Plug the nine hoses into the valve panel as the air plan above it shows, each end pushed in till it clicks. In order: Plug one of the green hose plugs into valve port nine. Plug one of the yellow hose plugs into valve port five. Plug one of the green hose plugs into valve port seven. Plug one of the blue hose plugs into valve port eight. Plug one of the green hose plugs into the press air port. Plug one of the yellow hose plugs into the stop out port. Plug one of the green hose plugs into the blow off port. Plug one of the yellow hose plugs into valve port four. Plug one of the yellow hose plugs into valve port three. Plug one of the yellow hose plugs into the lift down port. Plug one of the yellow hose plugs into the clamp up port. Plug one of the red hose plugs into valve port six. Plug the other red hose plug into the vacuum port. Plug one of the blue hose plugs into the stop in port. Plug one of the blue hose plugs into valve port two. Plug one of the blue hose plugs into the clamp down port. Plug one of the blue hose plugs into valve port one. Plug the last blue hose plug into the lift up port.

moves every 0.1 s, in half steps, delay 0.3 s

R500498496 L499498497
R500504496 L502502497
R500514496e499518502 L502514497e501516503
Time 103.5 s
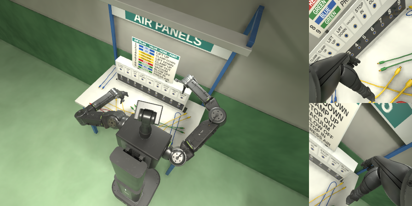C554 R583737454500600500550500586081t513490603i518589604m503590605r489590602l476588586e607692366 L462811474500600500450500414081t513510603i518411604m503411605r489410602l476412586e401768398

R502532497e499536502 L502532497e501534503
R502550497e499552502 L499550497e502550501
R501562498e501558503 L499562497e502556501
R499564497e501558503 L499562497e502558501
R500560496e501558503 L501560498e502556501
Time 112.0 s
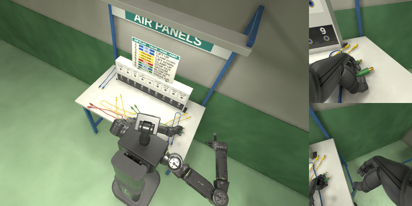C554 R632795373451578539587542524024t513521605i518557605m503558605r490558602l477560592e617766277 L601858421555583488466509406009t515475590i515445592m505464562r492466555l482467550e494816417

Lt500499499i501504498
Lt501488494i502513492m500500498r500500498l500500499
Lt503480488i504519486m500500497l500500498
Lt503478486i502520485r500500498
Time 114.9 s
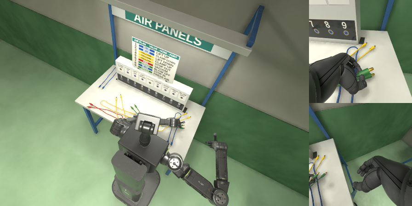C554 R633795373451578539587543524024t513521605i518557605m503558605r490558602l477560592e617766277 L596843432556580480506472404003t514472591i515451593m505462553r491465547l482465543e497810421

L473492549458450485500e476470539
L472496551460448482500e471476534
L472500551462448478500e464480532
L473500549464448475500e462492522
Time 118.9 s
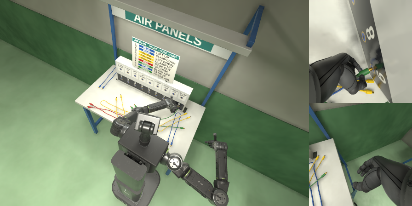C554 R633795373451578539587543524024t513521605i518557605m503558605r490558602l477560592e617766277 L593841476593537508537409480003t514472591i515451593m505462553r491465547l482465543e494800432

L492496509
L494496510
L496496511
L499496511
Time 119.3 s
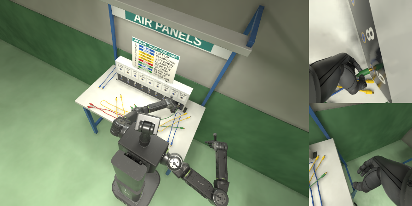C554 R633795373451578539587543524024t513521605i518557605m503558605r490558602l477560592e617766277 L592840476593537507537409480003t514472591i515451593m505462553r491465547l482465543e494800433

hold
hold
hold
L500498500t505476485i506523482r500499500
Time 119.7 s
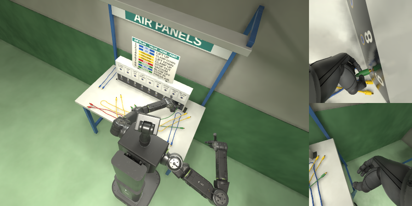C554 R633795373451578539587542524024t513521605i518557605m503558605r490558602l477560592e617766277 L592840478593537507537409480003t513472591i515451593m505462553r491465547l482465543e494800433

L503500495t504481489i504518487m500500501r500499501l500500501
L502500492t503492496i502507495m500500505r501502502l501501503
L500500488t502502499i500496498m500502507r500501504l501501505
L497500485t501503500i499494499m500501507l500501505
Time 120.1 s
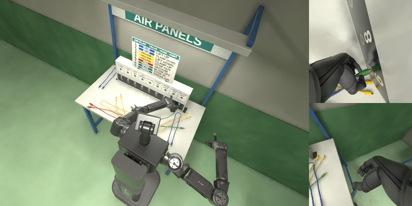C554 R633795373451578539587542524024t513521605i518557605m503558605r490558602l477560592e617766277 L592840477593537507537409480003t513472591i515451593m505462553r491465548l482465543e495800433

L494500483t500504500i499494499m500500505r500500503l500501504
L494500485i499496500l500501504
Lt500501500i500499500r500500502
Li500501500r500500502
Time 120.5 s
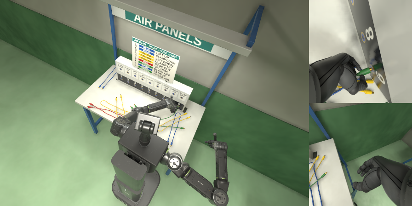C554 R633795373451578539587543524024t513521605i518557605m503558605r490558602l477560592e617766277 L593841476593537507537409480005t515474590i515448592m505464560r492466551l482467548e495800432

Lt500498500i500502500r500500502
Lt500495500i500505500l500500499
Lt500496500
Li501505500
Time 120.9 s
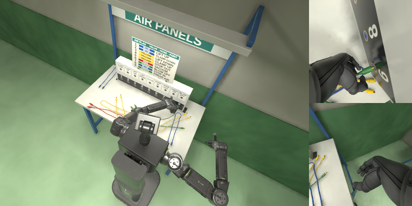C554 R633795373451578539587543524024t513521605i518557605m503558605r490558602l477560592e617766277 L592841475593537507537409480009t515476590i515445591m505463562r492466554l482468551e494801432

Li501505500
Lt500499500i501505500
Lt500498500i499500500
Lt500499499i500503498
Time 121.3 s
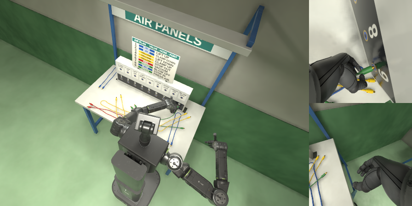C554 R633795373451578539587543524024t513521605i518557605m503558605r490558602l477560592e617766277 L592841475593537507537409480003t515472590i515450592m505463562r492466555l482468550e494801432

Lt501491495i502510494m500500498r500500498l500499498
Lt502488493i503514492m500500497l501500498
L497498501t501492496i502509496r500500497l501500498
L497496505m500500497l500500498
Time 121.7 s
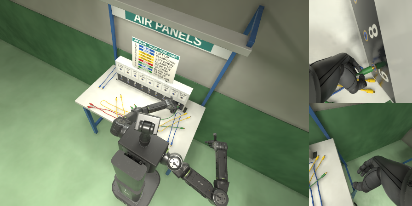C554 R633795373451578539587543524024t513521605i518557605m503558605r490558602l477560592e617766277 L592841475593537507537409480001t515471590i515452592m505463562r492466555l482468550e494801432

L500496509r500500498l500500498
L503492515t501490495i500510495m500500497r500500498l500500498
L506492522t501488494i500511494r500500498l500500498
L509492525t501486492i501513492m500500497r500500498
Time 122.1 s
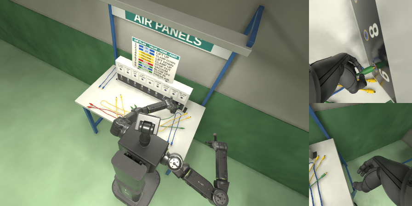C554 R633795373451578539587542524024t513521605i518557605m503558605r490558602l477560592e617766277 L592841474593537507538409480000t515471590i518454591m505463558r492466552l483467547e494801432

L509496525t502485491i502514491r500500498l500499498
L507496525t503484490i504516490m500500498
Lt503483490m500499498r499499498
Ll500499499
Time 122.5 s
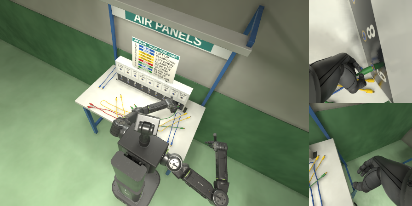C554 R632794372451578539587542524024t513521605i518557605m503558605r490558602l477560592e618766277 L593840476593537507537409480000t514470590i516454591m505463555r492466550l482467545e495800432

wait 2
Rt500499500i500502500m500499500 Lt503484490r500499499l500499499
Rt500493501i499509502m500494497r500495498l500499500
Rt500482501i498520501m501482481r501482487l503488496
Rt500474499i496526498m501481468r502477472l506475483
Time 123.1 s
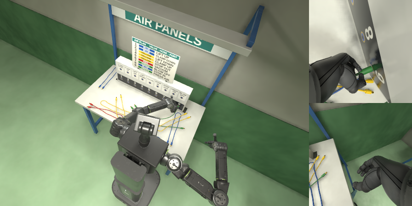C554 R632794372452578539587542524024t513521605i518558605m503558605r490558602l477560592e618766277 L593840476593537507538409481000t514469590i516454590m505462553r491465547l482465543e496800432

Rt500476498i496521497m501488467r502482461l505475468
Ri497512497m501498479l503488467
Rm501499492r500500483
Rm500499495r500502495l500501490
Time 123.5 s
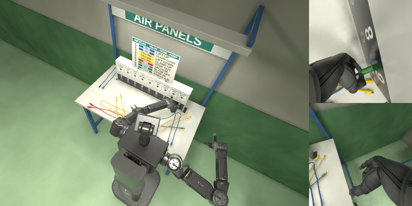C554 R632794372452578539587542524042t512505606i516577607m504540586r490540588l479545586e618766277 L593840476593537507538409481000t514469589i516454590m505462553r491465547l481465542e496800432

Rr500501497l500500496
R501502507t500507501i500493501r500500498l500500497 Lr500499500
R507508513501504498500t500510499i500487495 L505498516t502490494i502510494m500501502r500500501l500500501
R517518523500508496500t500513494i500484489 L503498515t501500499i500498499m500500505r500501505l501502505
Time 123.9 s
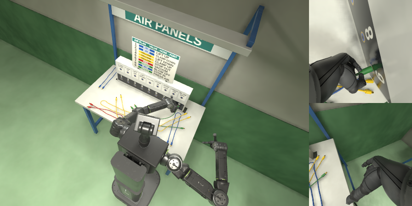C554 R632794372452578539587542524060t513490603i513589604m505537564r492534557l482533552e618766277 L593840476593537507538409481000t514469589i516454590m505462553r491465547l481465542e496800432

R532536541503516490500t500513487i500488487 L497496517t500509501i499490501m500501508r500503506
R546552558503522486500t500510488i501490492 L490494517t500511502i498488502r500501506l501502506
R557568571505528482500t500510492i501490497 L477492517t500512503i498488503m500500504r500500505l500501504
R563576576505530480500t501509497 L465492510t500504500i498490502r500499504
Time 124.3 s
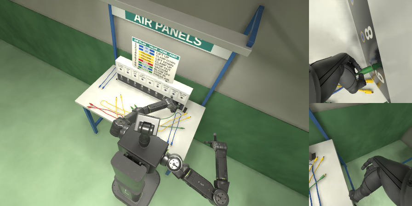C554 R634796374454579541589541522039t513503601i513572596m505536563r492534555l482533550e618765278 L593840476593537507537409480000t514469589i516452589m505463556r492465550l482466545e496800432

R563582576505532480500t501506499i501495500 L452490480i500498500m500500501r500500502
R559582570505530480500i500496500 L441486451i500502500e423532507
R554580567505528480500 L430484429503502499500t500499500e411534503
R549574564504526481500t500501500 L422482426502504501500i500502500r500500499e407530503
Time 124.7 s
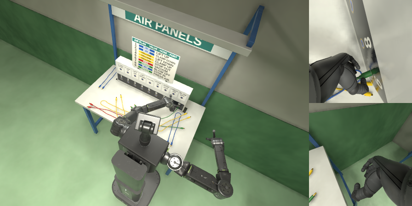C554 R645808387468582548594532508021t513515590i514561591m505536562r492534555l482533550e624760286 L589839479593537508537409480017t514480591i514439592m505463562r492466556l482467550e493800433

R539560554502520485500t500502500 L409476442503510506500e404514508
R527544538501516489500t500501500i500499500 L394464468505516512500
R513524521t500504499i501495498m500500499r500500499 L381452491509524517500
Rt500502500i500500501m501500500r500500501 L373442506511528518500e392450533
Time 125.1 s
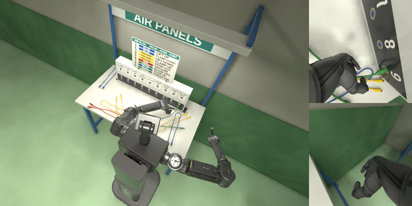C554 R655822398484583553597523494017t514518590i514558591m505536562r492534555l482533550e630756302 L578837468593537508538410479014t514479590i514442592m505463562r492466556l482467550e478806434

Rt500504499i500497499r500500499 L367438512514530519500e384420543
Rt500500501i499502501m500500501r500500501 L366438514514532519500e380394543
R498498499501500498500i500502500 L364440513516532520500e379386531
L363440510516532520500e380388513
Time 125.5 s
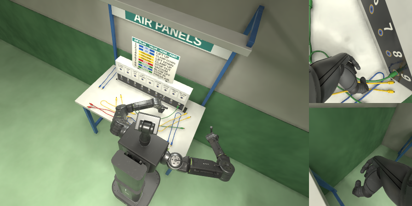C554 R658826402490583555597520489013t514521590i515555591m505536562r492534555l482533550e632756311 L561830466590544500542414471014t514479590i514442592m505463562r492466555l482467550e461803437

L362442509519532520500e385402493
L361442507519532520500
L362444505520534518500
L363444503521534516500
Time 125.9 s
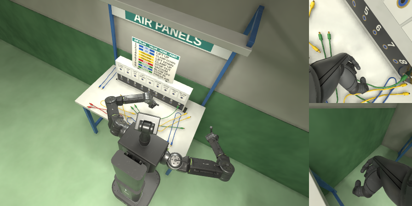C554 R658826402490583555598519489013t514521591i514558591m505536563r492534556l482533550e632756311 L536819468582556488545424453014t514479590i514442592m505463562r492466555l482467550e440785443

L364444502521534516500
L364444502522532514500
R499498497 L363446499523532513500
L363446499524532511500
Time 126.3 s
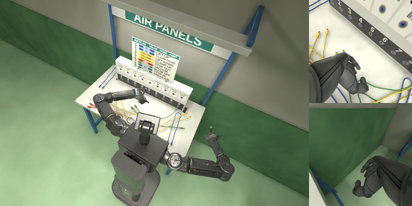C554 R657826402490583555598519489014t514521591i514558591m505536563r492534556l482533550e632756311 L513810469573565481541435436014t514479590i514442592m505463562r492466555l482467550e421772437

L368448497524532511500
L377450498522528510500
L403460496517522507500
L430472498513516505500
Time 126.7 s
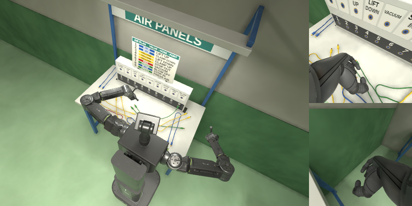C554 R657826402490583555598519489014t514521591i514558591m505536563r492534556l482533550e632756311 L489801469565573478532448421014t514479590i514442592m505463562r492466555l482467550e405759423

L460484498
hold
L494498499
hold
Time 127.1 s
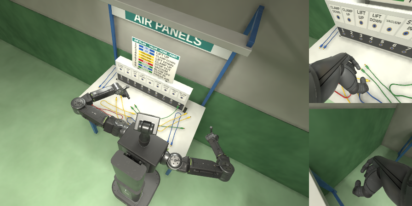C554 R657826402490583555598519489014t514521591i514558591m505536563r492534556l482533550e632756311 L473795468559578478524457413014t514479590i514442592m505463562r492466555l482467550e396749408

hold
hold
hold
R501498498 L500498496
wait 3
R499500497
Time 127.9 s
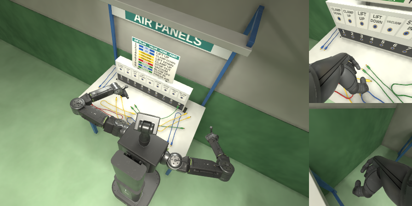C554 R657826402490583555598519489014t514521591i514558591m505536563r492534556l482533550e632756311 L472795468558578478523458412014t514479590i514442592m505463562r492466555l482467550e395747406

B501505499
B502513498
L497502501 B504523497
B506533495
B508541494
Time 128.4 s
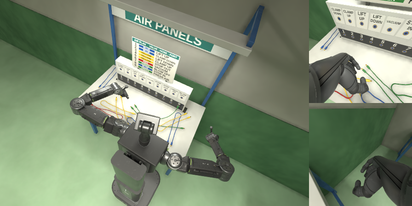C554 R658826402490583555598519489014t514521591i514558591m505536563r492534556l482533550e632756311 L472794468558578478523458412014t514479590i514442592m505463562r492466555l482467550e395747407

R495496502 B510549493
B511555492
B512560491
B512563491
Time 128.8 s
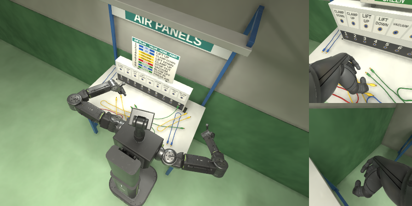C554 R650826407491583555597519488014t514521591i514558591m505536563r492534556l482533550e622756318 L466795475558579477522458412014t514479590i514442592m505463562r492466555l482467550e386748417

B512566490
B513567490
B513566490
B512564491
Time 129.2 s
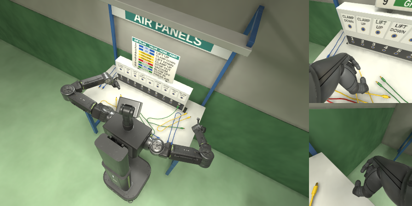C554 R634826420492583555597519485014t514521591i514558591m505536563r492534556l482533550e602756332 L451795493557578476520458411014t514479590i514442592m505463562r492466555l482467550e369748437

B511560491
B511555492
R502500497500500500500 B510549492
B508542494
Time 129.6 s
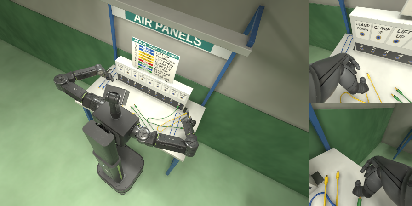C554 R612826437494583555597519482014t514521591i514558591m505536563r492534556l482533550e581756348 L432795516556578474517458411014t514479590i514442592m505463562r492466555l482467550e351748459

R502500497 B506533495
B504524497
B503514498
hold
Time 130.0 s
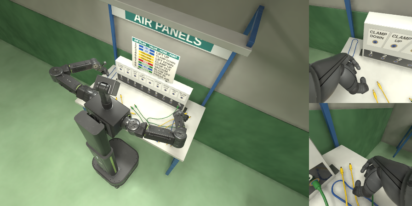C554 R598826449496583555596518480014t514521591i514558591m505536563r492534556l482533550e565756360 L419795532556578473515458411014t514479590i514442592m505463562r492466555l482467550e337747477

hold
hold
hold
hold
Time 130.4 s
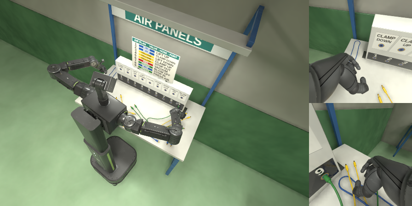C554 R593826453496583555596518479014t514521591i514558591m505536563r492534556l482533550e560756364 L415795537556578472514458410014t514479590i514442592m505463562r492466555l482467550e333747482

hold
hold
hold
R508508502501504498500
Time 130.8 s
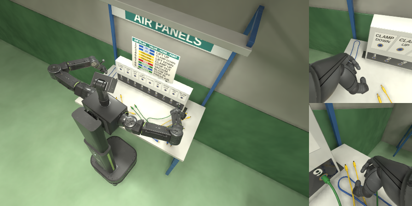C554 R594826452496583555596519479014t514521591i514558591m505536563r492534556l482533550e560756364 L416795536556578472515458410014t514479590i514442592m505463562r492466555l482467550e333747482

R516518512500508496500e506514526 Le500500500
R532538525499516490500
R547556535497522485500
R557572546497528480500
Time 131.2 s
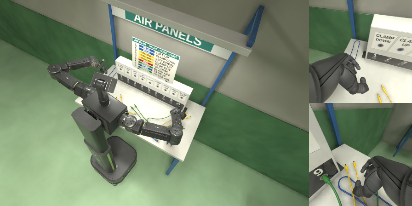C554 R594826452496583555596518479014t514521591i514558591m505536563r492534556l482533550e560756365 L416795536556578472515458410014t514479590i514442592m505463562r492466555l482467550e333747482

R558578551497530480500e503558609
R550576549497528480500e495564607
R538568542497524485500e488560599
R526550531498518487500
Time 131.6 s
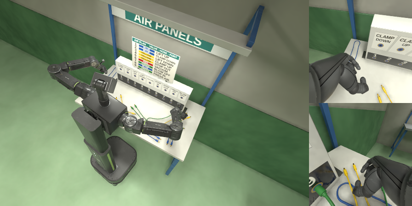C554 R602835458508584554594512468014t514521591i514558591m505536563r492534556l482533550e562760377 L416795536556578472515458410014t514479590i514442592m505463562r492466555l482467550e333747482

R516532520499512490500
R506516510
R503506504499504497500
hold
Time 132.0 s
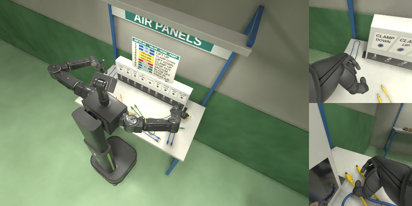C554 R610847466523583550589503455014t514521591i514558591m505536563r492534556l482533550e560770393 L416795537556578472515458410014t514479590i514442592m505463562r492466555l482467550e333747482

hold
hold
hold
R502506501
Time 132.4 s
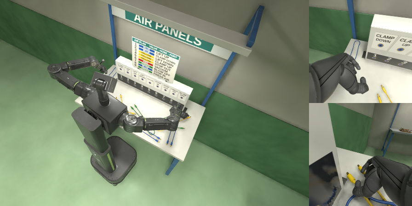C554 R611849467527583549588500452014t514521591i514558591m505536563r492534556l482533550e560772397 L416795536556578472515458410014t514479590i514442592m505463562r492466555l482467550e333747482

R506514506t500499500i500501500
R511528513501502498500
R515536518501504498500t500499500
R514538519
R513532519
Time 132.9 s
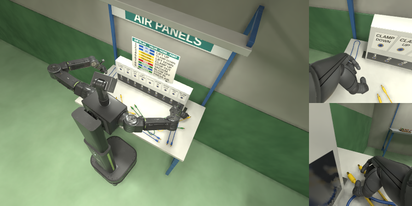C554 R611850468527583549588500452014t514521591i514558591m505536563r492534556l482533550e559773398 L416795536556578472515458410014t514479590i514442592m505463562r492466555l482467550e333747482

R509524512
R507514508
hold
hold
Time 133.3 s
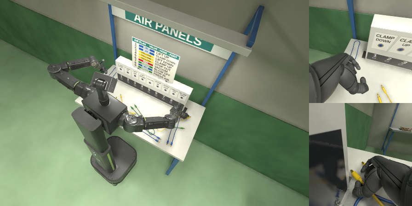C554 R614855471528583549587500451015t514520591i514559591m505536563r492534556l482533550e556778404 L416795537556578472515458410014t514479590i514442592m505463562r492466555l482467550e333747482

R500500500
Rt501503500i500497500
Rt501505500i500495500
hold
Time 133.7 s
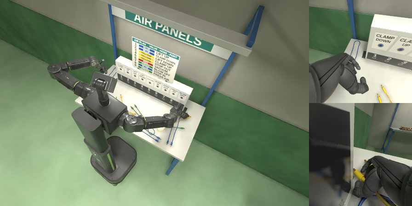C554 R615858472528583549587500451015t514520591i514559591m505536563r492534556l482533550e555780406 L416795536556578472515458410014t514479590i514442592m505463562r492466555l482467550e333747482

R499500497i501495500
Rt500502500i501495500
Ri500497500
Rt500507496i501492496m500500499r500500499
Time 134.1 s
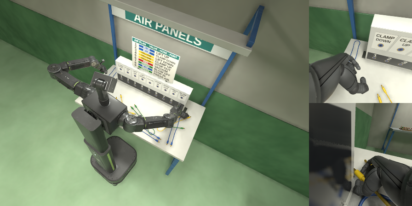C554 R615858472528583549587500451010t515523591i514555591m505536563r492534556l482533550e555780407 L416795537556578472515458410014t514479590i514442592m505463562r492466555l482467550e333747482

Rt501516491i503484490m500500497r500500497l500500498
R499498497t502519489i504482488
R499488497t501515492i503486492m500500497l501500498
R497474496t501515493i502488494r500500498l501501498
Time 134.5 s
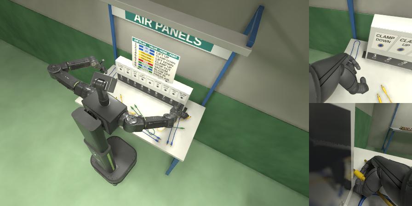C554 R615858472528583549587500451006t515525591i515551591m505536562r492534556l482533550e555780407 L416795536556578472515458410014t514479590i514442592m505463562r492466555l482467550e333747482

R497458494m500500497r500500498
R496446491r500500498l500500498
R496448491
R497456494t501517491i502487492m500500498r500500498l500500498
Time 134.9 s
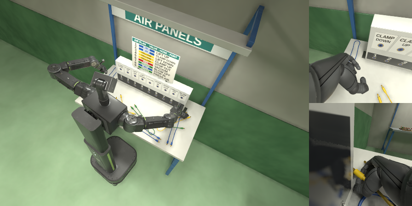C554 R615857472528583549587500451003t516527590i516547589m505537559r492534553l483533547e555779406 L416795537556578472515458410014t514479590i514442592m505463562r492466555l482467550e333747482

R497474496t501516491m500500498r500500498
R499486497t501515492m500500498r500500498l500500498
Rm500500498r500501498l500501499
R499498497t502516491i502486492m500500498l500501499
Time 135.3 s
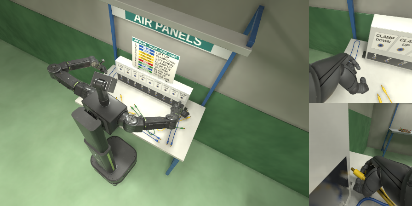C554 R614848471528583549587500451003t515527590i516548590m505538556r492533550l482534545e558774401 L416795536556578472515458410014t514479590i514442592m505463562r492466555l482467550e333747482

Rt501514493i501490495
Rt501510496i501492497m500500499r500501499l500501499
Rt501507498i501494498
Rt501507497i501493497
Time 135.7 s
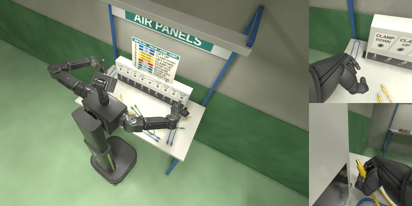C554 R614847471528583549587500451000t515533587i517542588m505538554r492534548l482535543e558773400 L416795537556578472515458410014t514479590i514442592m505463562r492466555l482467550e333747482

Ri501494497r499501500
R497500494t500501499i500501499m500500502r499500502l501498502
R492504489t499492502i498511502m500499506r500499503l501498505
R489508482t499488502i498516502m500499509r500498506
